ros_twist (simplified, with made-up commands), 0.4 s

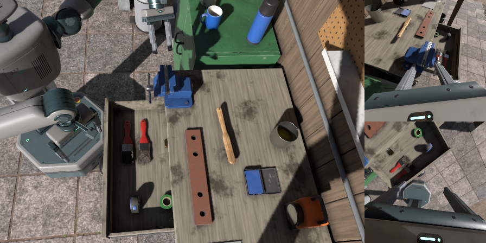R 567 -92 418, 0 0 -100, 0 -100 0, 128. L 465 425 350, 55 -39 -74, -36 -91 21, 62. Camera 966 -199 1326, -20 39 -90, 77 64 10

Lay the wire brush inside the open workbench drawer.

right_twist: {linear: {x: 0.001, y: 0.001, z: -0.001}, angular: {x: 0.00, y: 0.00, z: 0.00}}
right_gripper: {position: 0.128}
left_twist: {linear: {x: 0.128, y: 0.044, z: -0.016}, angular: {x: -0.02, y: -0.04, z: -0.43}}
left_gripper: {position: 0.054}
